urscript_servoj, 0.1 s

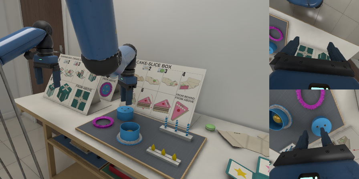R joints -14 20 73 0 -94 51, 545 -104 112, 0 0 -100, 61 79 0, 41. L joints -1 -5 119 0 -114 1, 393 211 187, 0 0 -100, 0 100 0, 94. Torso joints 816. Base. Camera -149 -434 413, 88 37 -30, 40 -92 4
servoj([-0.2363, 0.3530, 1.2821, 0.0000, -1.6393, 0.8911]) # right
rq_move(143) # right
servoj([-0.0157, -0.0826, 2.0718, -0.0016, -1.9885, 0.0128]) # left
rq_move(0) # left
set_torso([0.816])
set_base([0.000, 0.000, 0.0000])

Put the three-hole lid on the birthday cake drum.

servoj([-0.2516, 0.4262, 1.1794, 0.0023, -1.6042, 0.9063]) # right
servoj([-0.0161, -0.0833, 2.0730, -0.0011, -1.9891, 0.0134]) # left
set_base([0.000, 0.000, -0.0001])
